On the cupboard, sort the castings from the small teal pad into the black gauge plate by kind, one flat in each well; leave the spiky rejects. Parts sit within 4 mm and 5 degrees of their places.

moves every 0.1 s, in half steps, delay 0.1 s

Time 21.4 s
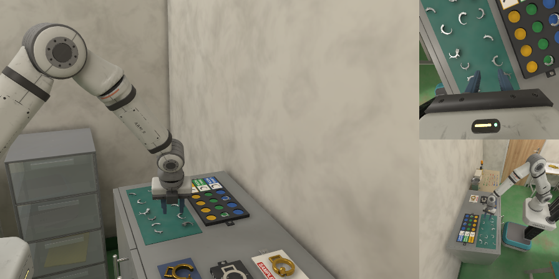C520 R473644475497594535599500510039e428518416

R443524488497500500500
R469522493497500500500
R487516496
R497510500
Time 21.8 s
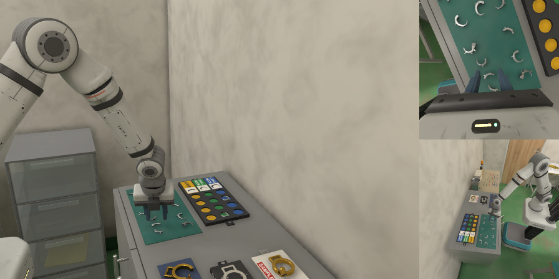C520 R462648472497594533599500510039e423516417

hold
R500500500
hold
R500500500500500500497
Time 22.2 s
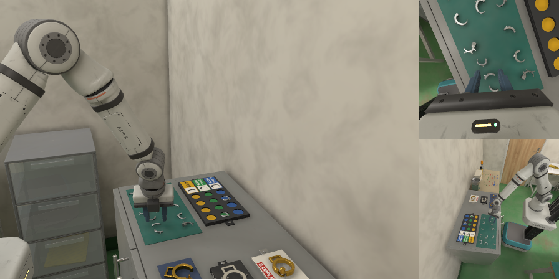C520 R462649472497594533599500511039e424517418

R500508500500498500500
R499516501500496500500
R500520500
R500518500
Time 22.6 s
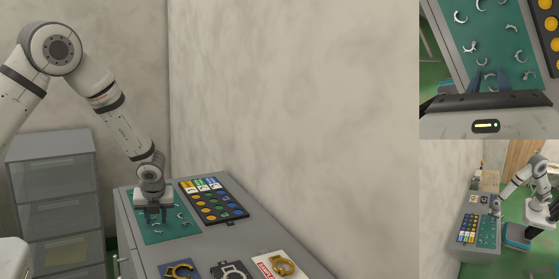C520 R462651473496594533599500512036e424518418

R500510500
R500506500500500500489
hold
hold
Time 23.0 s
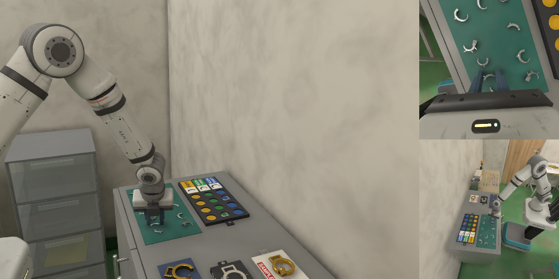C520 R462652473495594533599501512028e425519419

hold
R503504500
R501492501
R506478503
R524464506501502499500
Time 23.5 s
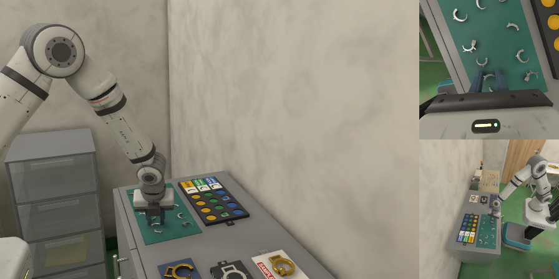C520 R462652473495594533599501512027e425518419

R549460509500506500500
R576466515500510500500
R593474520500514500500
R602484522500514500500
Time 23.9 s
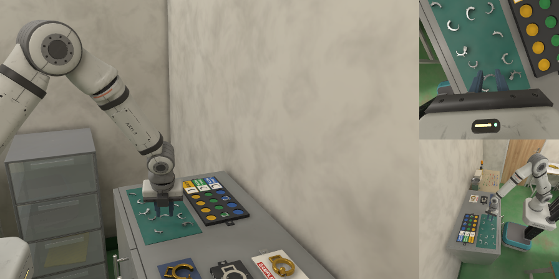C520 R471645474497594533600500509027e426517417

R604494522500512500500
R600504521500512500500
R593510520501512499500
R574516516501510499500
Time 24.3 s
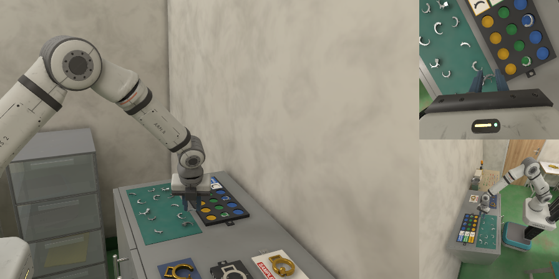C520 R492643479500594533600501499027e435525418

R556520513
R533520508
R514516505501502499500
R503508500
